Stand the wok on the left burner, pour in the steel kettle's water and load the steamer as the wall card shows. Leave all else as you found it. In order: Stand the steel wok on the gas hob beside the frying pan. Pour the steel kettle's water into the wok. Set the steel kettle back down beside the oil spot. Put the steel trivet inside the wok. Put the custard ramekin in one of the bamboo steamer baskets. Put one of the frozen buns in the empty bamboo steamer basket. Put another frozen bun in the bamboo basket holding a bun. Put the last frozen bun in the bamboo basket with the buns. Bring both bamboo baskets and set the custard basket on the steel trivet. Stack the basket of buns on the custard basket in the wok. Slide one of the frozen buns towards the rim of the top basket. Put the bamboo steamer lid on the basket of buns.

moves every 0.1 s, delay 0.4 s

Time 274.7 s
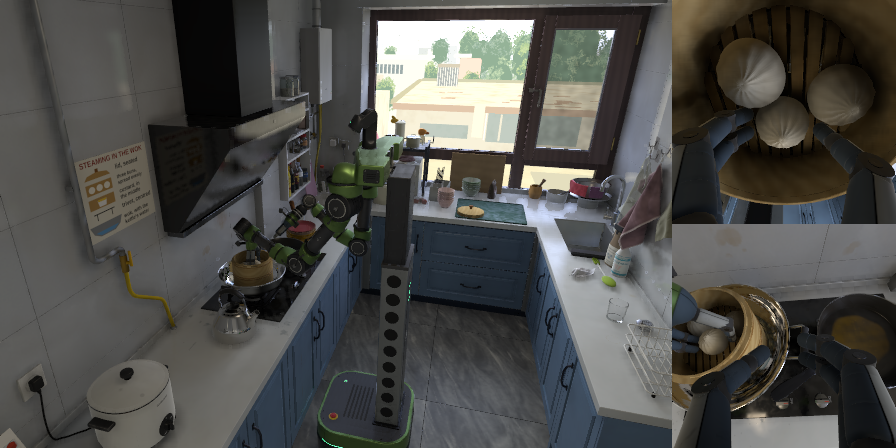C523 R423740786435574518526499597030t500476646i512523646m488523646e531749772 L398766752509600498517500598065t500541645i512459646m488459647e461732692

Lt500499500i500501500m500500499
Lt500497499i500502499m500500499
Lt500493498i500505499m500503499
L503499499500501500500t500492498i500506499m500505499
L506497498500504500500t500491498i500509499m500507499
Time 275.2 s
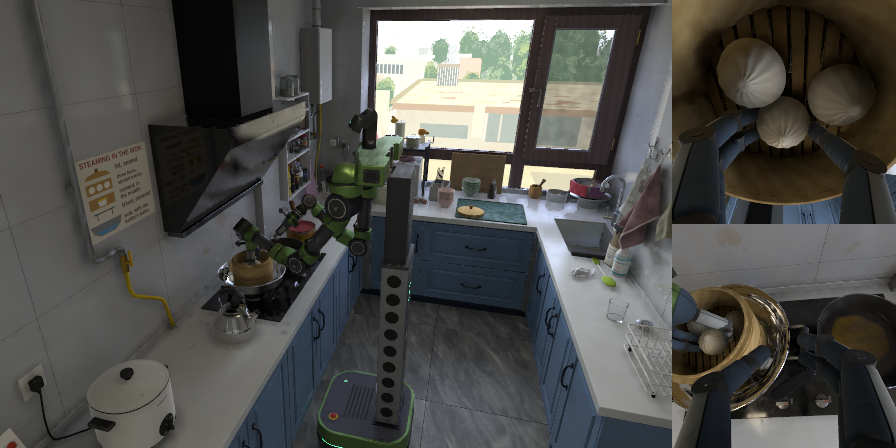C523 R423740786435574518526499597030t500476646i512523646m488523646e531749772 L398766752509600498517500598051t500534646i512465647m488467647e461732692

L509497497500506500500t500492499
L511496496501508500500
L513498495500509500500
L513499496500509500500
L512500496500509500500
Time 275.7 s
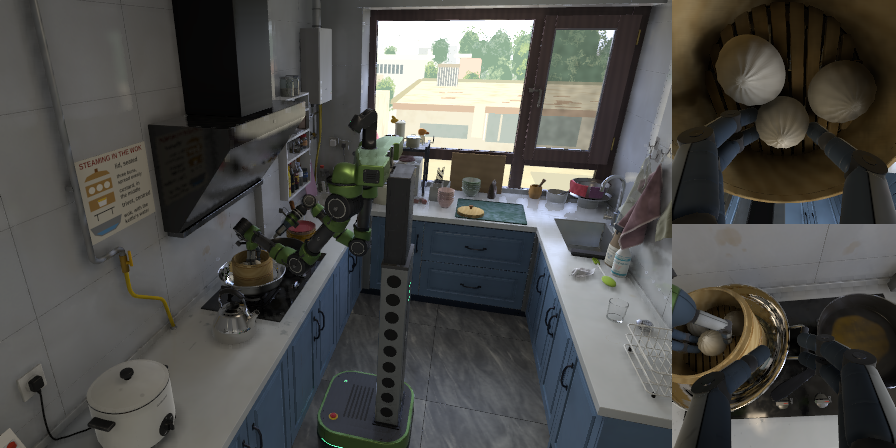C523 R423740786435574518526499597030t500476646i512523646m488523646e531749772 L399766752509600498521500598050t500533645i512465647m488467646e462732692

L511501496500508500500
L509501497500506500500
L506501498
hold
hold
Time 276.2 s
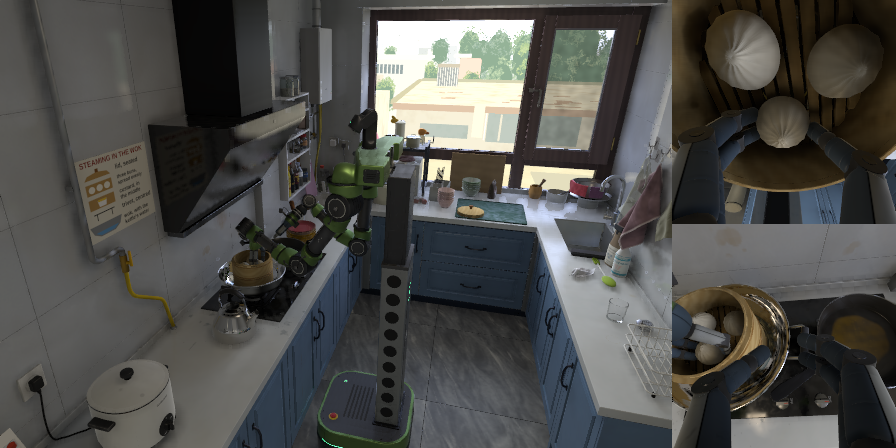C523 R423740786435574518526499597030t500476646i512523646m488523646e531749772 L404766750509600497533500594050t500533645i512465647m488467646e464733691

hold
Lt500494499i500506499m500504500
Lt500498500i500502500m500501500
Lt500501500i500499500m500499500
Lt500502500i500498500m500498500
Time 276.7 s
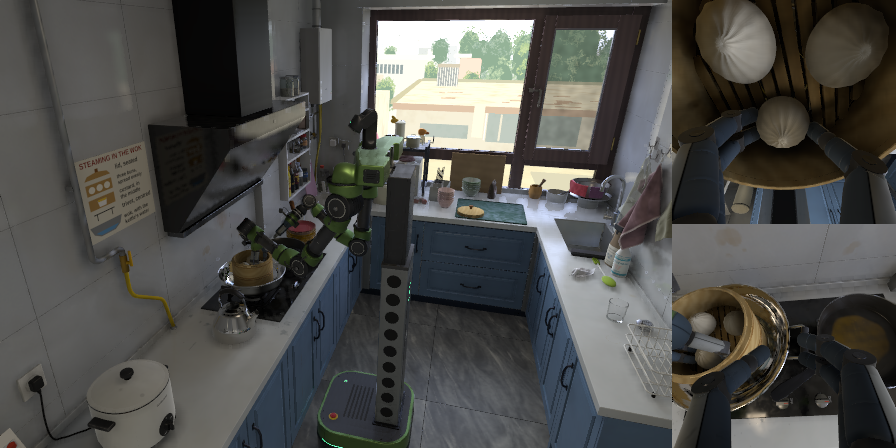C523 R423740786435574518526499597030t500476646i512523646m488523646e531749772 L405766750509600497535500593050t500533645i512465647m488467646e464734691

Lt500503500i500497500m500497500
Lt500504500i500496500m500496500
Lt500505500m500495500
Li500498500
hold
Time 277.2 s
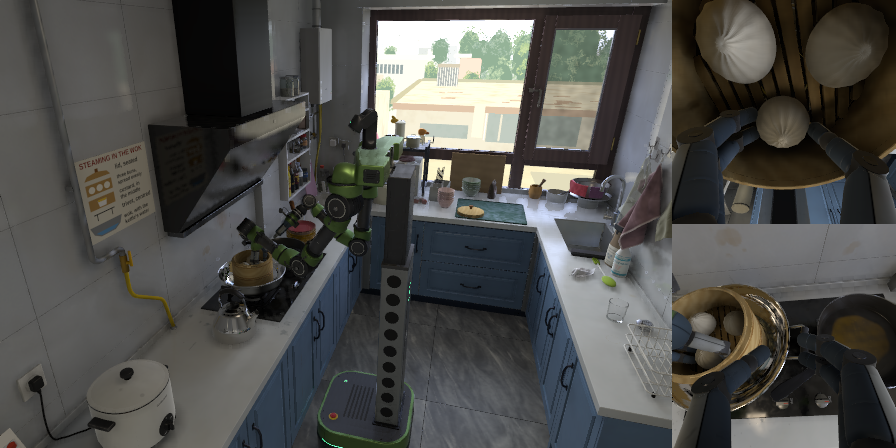C523 R423740786435574518526499597030t500476646i512523646m488523646e531749772 L405766750509600497535500594054t500536645i512463647m488465646e464734691

hold
L501498499
L501491499
L500481499501500501500
L497467500504499503500
